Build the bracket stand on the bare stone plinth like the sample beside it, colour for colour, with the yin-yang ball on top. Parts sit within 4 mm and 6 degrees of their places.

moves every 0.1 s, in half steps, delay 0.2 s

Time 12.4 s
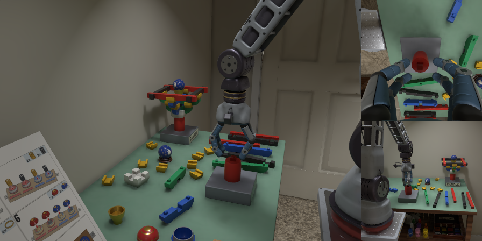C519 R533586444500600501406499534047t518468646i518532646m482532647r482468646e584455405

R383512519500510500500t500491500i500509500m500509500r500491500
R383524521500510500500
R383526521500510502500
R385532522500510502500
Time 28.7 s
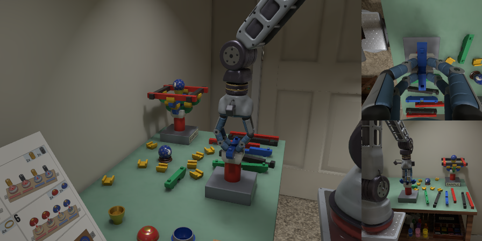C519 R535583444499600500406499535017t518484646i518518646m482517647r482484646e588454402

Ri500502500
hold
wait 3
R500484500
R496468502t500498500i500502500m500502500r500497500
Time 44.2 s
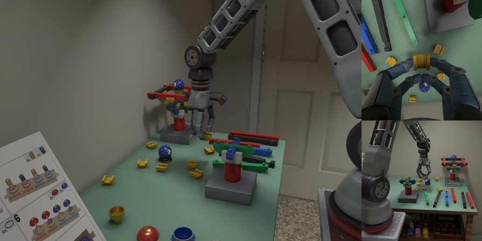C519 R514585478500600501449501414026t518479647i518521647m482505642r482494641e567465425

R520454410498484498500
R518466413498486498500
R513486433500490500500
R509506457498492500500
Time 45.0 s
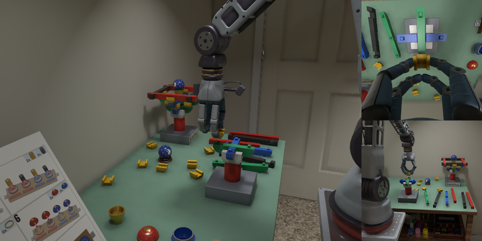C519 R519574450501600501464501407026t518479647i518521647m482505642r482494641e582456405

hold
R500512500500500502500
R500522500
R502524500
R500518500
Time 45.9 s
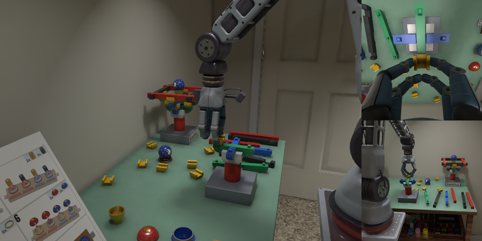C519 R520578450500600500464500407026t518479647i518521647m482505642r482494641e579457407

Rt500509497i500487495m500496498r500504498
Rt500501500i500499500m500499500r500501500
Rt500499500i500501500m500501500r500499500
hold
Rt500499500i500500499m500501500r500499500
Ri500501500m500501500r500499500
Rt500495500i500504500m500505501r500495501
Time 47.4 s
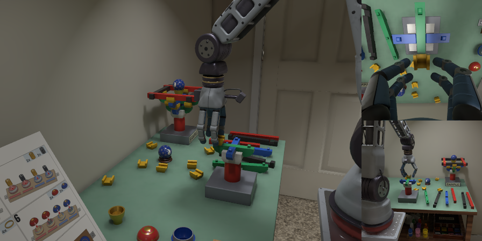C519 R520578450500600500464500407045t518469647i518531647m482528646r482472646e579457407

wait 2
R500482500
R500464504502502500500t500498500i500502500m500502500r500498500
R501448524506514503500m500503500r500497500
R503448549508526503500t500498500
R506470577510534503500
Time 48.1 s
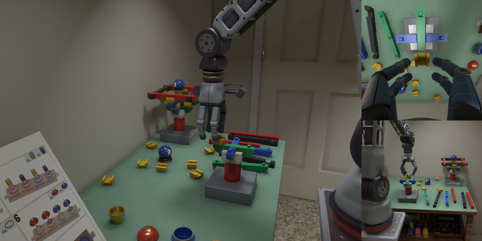C519 R520574450500600501463501407045t518469646i518531647m482530647r482470647e581456406

R506500595511538505500
R505528603511538505500
R505538601511538507500
R505548599511538507500
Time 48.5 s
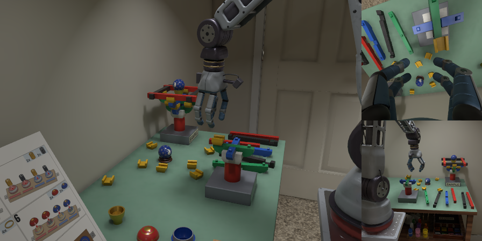C519 R520569464498600507445505417048t518468646i518532647m482532647r482468646e582456408

R507550597513538507500
R506556593513538509500
R504560591513536509500
R504562589511536511500
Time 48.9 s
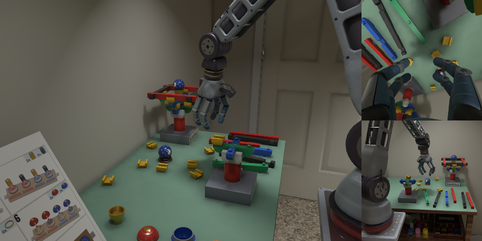C519 R522578484496599515425507435048t518468646i518532647m482532647r482468646e576460419

R505566587511536511500
R505570579511536511500
R503572569511534511500
R503562549509528511500
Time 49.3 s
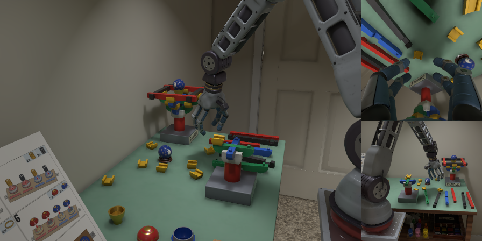C519 R523592505494597524409505459048t518468646i518532647m482532647r482468646e570467432

R503546528505518509500
R501524510504510504500
hold
hold
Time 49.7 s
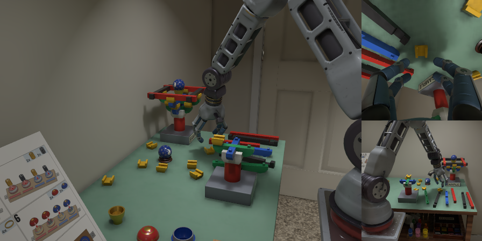C519 R523603514492595530403500476048t518468646i518532647m482532647r482468646e566474442

hold
hold
R500520500t500503500i500498500m500497500r500503500
R500540502t500504499i500494498m500494499r500506499
R500554502t500501500i500498500m500499500r500501500
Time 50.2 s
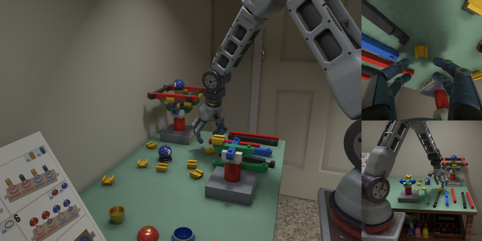C519 R523603514493595530403500477048t518468646i518532647m482532647r482468646e565475442

R500546500t500502500i500496500m500497500r500503500
R500530498t500500501i500501501m500501501r500499501
hold
Rm500501500r500499500
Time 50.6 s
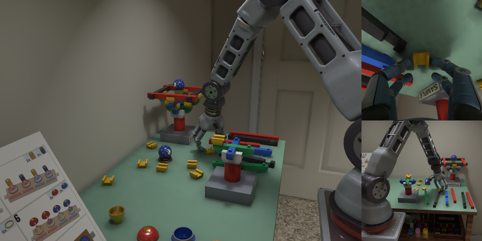C519 R523613514493595530403500476041t518471646i518528647m482529646r482471646e562479447

Rt500502500i500498500m500498500r500502500
Rt500506500i500494500m500494500r500506500
Rt500509500i500491500m500491500r500509500
Rt500511500i500489500m500489500r500511500
Rt500511500i500489500m500488500r500512500
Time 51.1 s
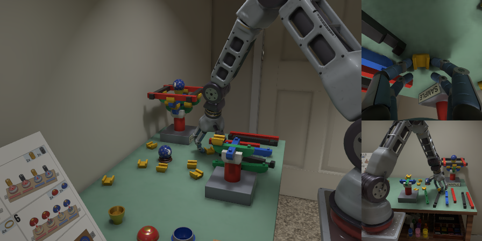C519 R523614514493595530403500476035t518474647i518526647m482526647r482473647e562480447

Rt500504498i500494498m500496498r500504498
Rt500509495i500485493m500490495r500509495
Rt500515493i500476489m500485492r500515492
Rt500517493i500476490m500484493r500516493
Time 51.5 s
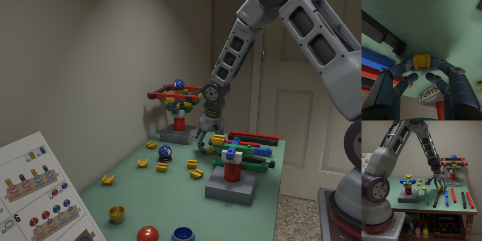C519 R523613514493595530403500476028t518479648i518523648m482516646r482484646e562479447

Rt500518493i500475490m500488495r500512495
Rm500493497r500507497
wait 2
R500480500
R503460494500504500500
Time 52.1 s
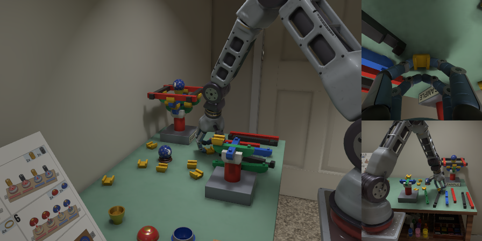C519 R523613514493595530403500476026t518479646i518521646m482506641r482494641e562480447

R509438471500512500500
R516432443498520500500
R520424424498526500500
R525428418496528500500
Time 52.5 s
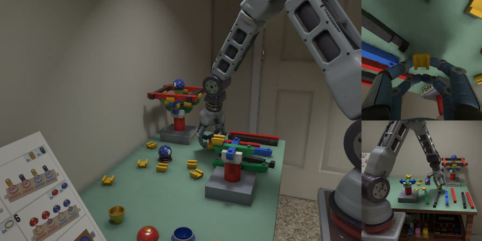C519 R524607512494595531402500480026t518479646i518521646m482506641r482494641e564475443

R526430414498528500500
R526432414498528500500
R524434412498528498500
R526438412498528498500
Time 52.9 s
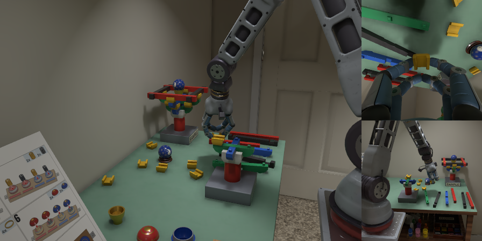C519 R529590494500595530400499500026t518479646i518521646m482506641r482494641e572464427

R526440410500528498500
R528442409500528500500
R526448408500526500500
R526458412500526500500
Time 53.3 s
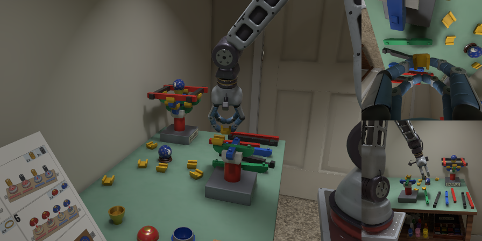C519 R535578476506595530402500520026t518479646i518521646m482506641r482494641e582457410

R520482430500520498500
R513502455500514498500
R506510479
hold
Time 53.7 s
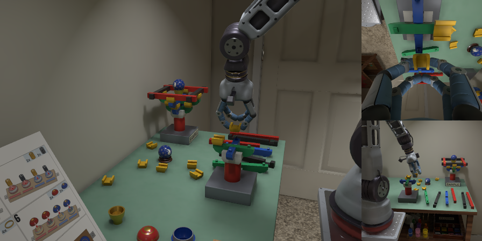C519 R540571460511595529406500535026t518479646i518521646m482506641r482494641e592454398

R500502500498502500500
hold
hold
R500510500
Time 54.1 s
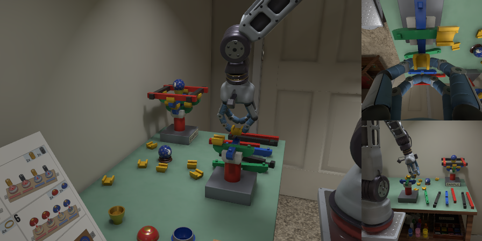C519 R540572458512595529407501537026t518479646i518521646m482506641r482494641e593453397

R498520500
R498524500
R500520500
R500512500
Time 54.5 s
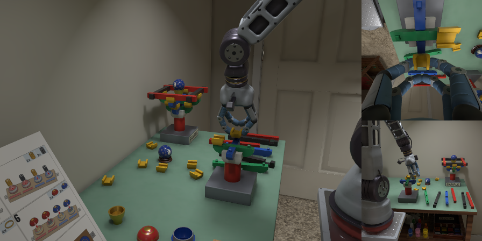C519 R540575458512595528407501537026t518479646i518521646m482506641r482494641e591454399

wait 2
Rt500514496i500481494m500495498r500505498
Rt500505498i500493498m500498499r500502499
Rt500499500i500501500m500501500r500499500
hold
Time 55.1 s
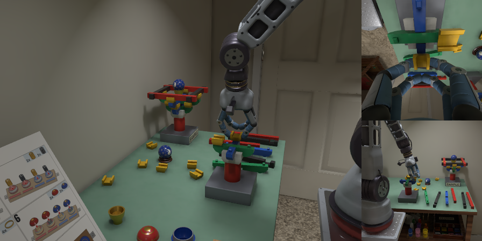C519 R540577458512595528407501537026t518479647i518522646m482506641r482494641e589454400

Rt500499500m500501500r500499500
Rt500499500i500500499m500501500r500499500
Rt500497500i500502500m500503500r500497500
Rt500493500i500507500m500511502r500489502
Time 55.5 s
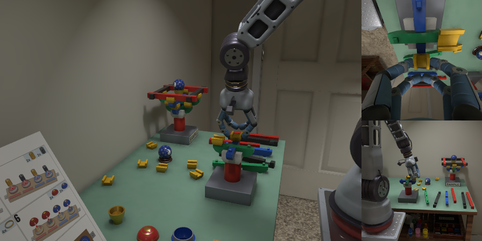C519 R540577458512595528407501537030t518477647i518523647m482507642r482492641e589454400

Rt500492500i500509500m500518504r500483504
Rt500495500i500506500m500517504r500483504
Rt500499500i500502500m500513503r500488503
Rr500493502
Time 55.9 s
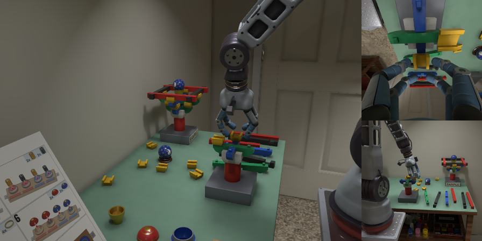C519 R540577458512595528407501537044t518470647i518530646m482519644r482481644e589454400

Ri500499500m500504501r500496501
hold
hold
R500482500
R496466504500498500500t500502500i500499500m500498500r500502500
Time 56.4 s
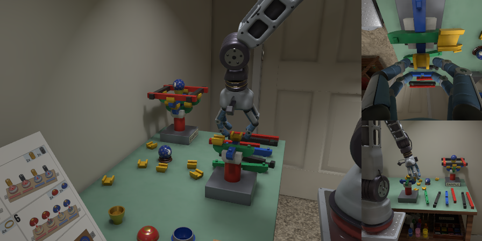C519 R540577458512595528407501537044t518470647i518530646m482529646r482471647e589454400

R470454513496494502500t500506500i500495500m500495500r500505500
R443460526488490501500
R417486537484488502500i500495500
R407520540483488504500t500503499i500496499m500496499r500504499
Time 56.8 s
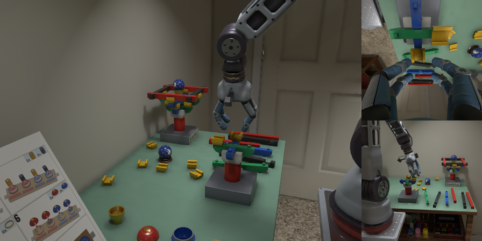C519 R536570460511596527406501535039t518473647i518528646m482527647r482473647e591454398

R408554534483486504500t500501500i500499500m500499500r500501500
R417572527483486504500
R432590515483486506500
R449600504483488506500t500499500
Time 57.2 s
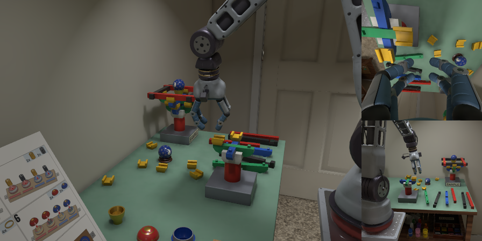C519 R521573466508598517404503527031t518476646i518524646m482523646r482477646e578457409

R469604493485486506500
R483602486485488506500
R498582482489490507500
R504558486491494505500
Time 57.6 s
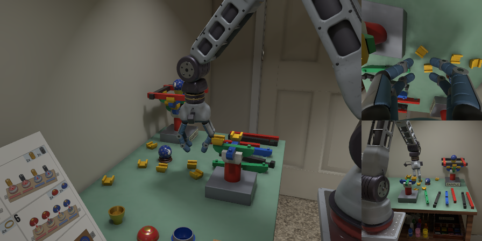C519 R509595467503600505401502516033t518476647i518525646m482524646r482476646e562466421

R503528490496496504500
hold
hold
hold
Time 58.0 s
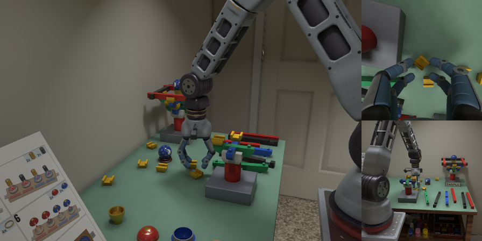C519 R509606464500600500401500513033t518475647i518525646m482524646r482476646e557471426

R500500500
R500512500t500503500i500497500m500497500r500503500
R500530500t500503499i500496499m500496499r500504499
R500546500t500508498i500489497m500489497r500511497
R500548500t500501500i500499500m500499500r500501500
R500538500t500503499i500497499m500496499r500504499
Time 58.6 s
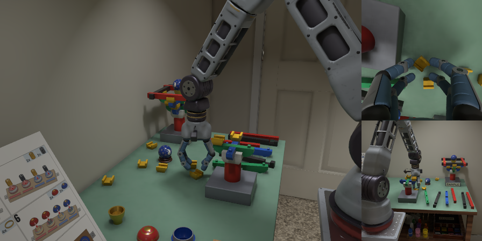C519 R509608464500600500401500513029t518477646i518523646m482522646r482478646e555472428

R502520500t500498501i500504502m500504502r500496502
Rm500503501r500497501
Rt500498501
Rt500502501i500498501m500498501r500502501
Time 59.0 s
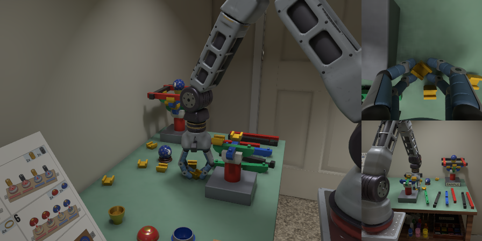C519 R509616464500600500401500513022t518481645i518519645m482518645r482482645e551475431

Rt500504500i500495500m500496500r500504500
Rt500505500m500495500r500505500
Rt500505500i500494500m500495500r500505500
Rt500505500i500495500m500495500r500505500
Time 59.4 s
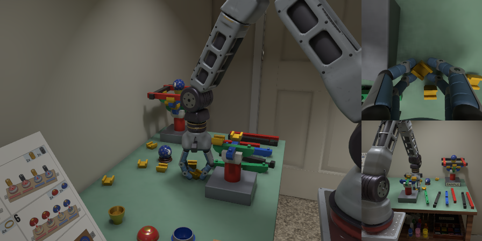C519 R509616464500600500401500513020t518482647i518518647m482518647r482482647e551475431

Rt500505500i500495500m500495500r500505500
Rt500501500i500494500m500498500r500505500
Rt500503499i500494498m500494498r500505498
Rt500509496i500486494m500486494r500514494
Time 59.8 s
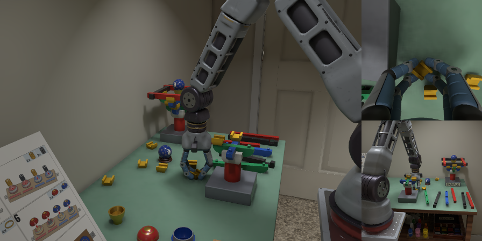C519 R509616464500600500401500513011t518487647i518514647m482514647r482486647e551475431

Rt500516493i500479489m500478489r500521489
Rt500516492i500478489m500478489r500522489
hold
hold
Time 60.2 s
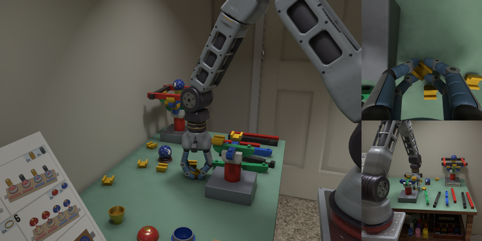C519 R509616464500600500401500513007t519488646i518511646m482511646r482488646e551475431

R498480500
R498456502500506500500t499513494
R497426506500518500500
R497410510500530500500
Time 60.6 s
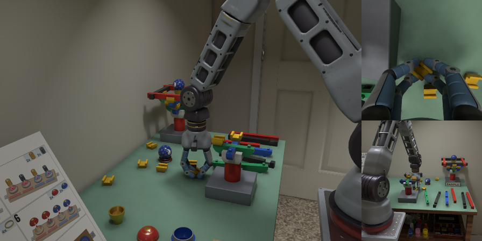C519 R509615464500600500401500513006t519489645i518511646m482511646r482488646e552475430

R497396510500536500500
R499392508500540500500
R504390500498540498500
R509392493498540498500
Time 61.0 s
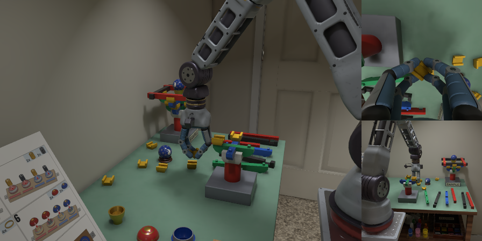C519 R508595466500600500405499533006t519489646i518511646m482511646r482488646e560468424

R518396480498540500500
R528404465500540500500
R540422446500540500500
R548448429500540498500
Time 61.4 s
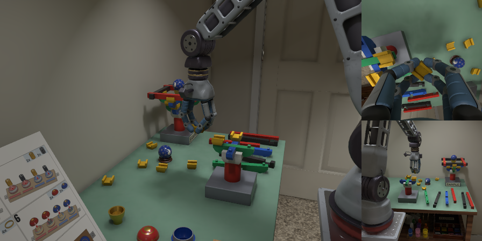C519 R511573463500600499418500558006t519489646i518511646m482511646r482488646e571461415

R555480418498540500500
R558508412498540500500
R556530416498540500500
R548542425498536498500
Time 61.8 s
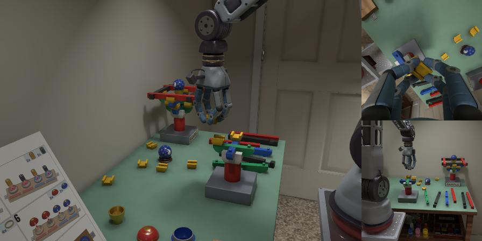C519 R519565451500600500435500576006t519489646i518511646m482511646r482488646e586455403

R536544446498528498500t498513494i501479489m501480490r501522489
R524536464500520500500
R510522483500512500500
Ri501480490m501480491r501521490
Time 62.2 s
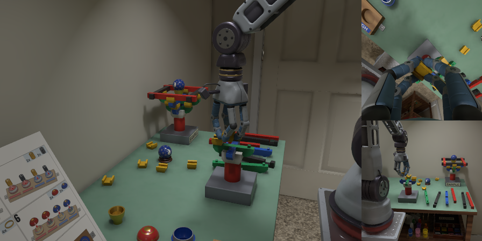C519 R530573435500600499457501590006t519489646i518511646m482511646r482488646e593453396

Ri501480490m501480491r501521490
Ri501480490m501480491r501521490
Ri501480489m501480490r501521489
Ri501480490m501480490r501521489
R500502500i501480490m501480490r501521489
